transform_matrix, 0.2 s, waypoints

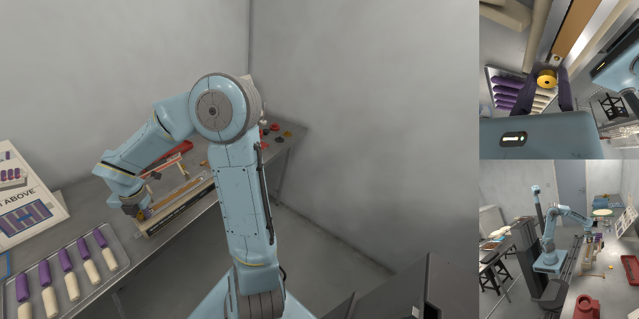R 431 85 78, 0 -1 -100, -77 -63 1, 35. Base. Camera -1 121 551, 53 -58 -62, -74 -68 0
matrix: 0.634 -0.774 -0.002 0.431 -0.774 -0.634 -0.010 0.085 0.006 0.008 -1.000 0.078; gripper: 0.035
base: 0.000 0.000 0.000

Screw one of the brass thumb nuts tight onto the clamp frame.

matrix: 0.791 -0.611 0.001 0.436 -0.611 -0.791 -0.009 0.085 0.007 0.006 -1.000 0.078; gripper: 0.000
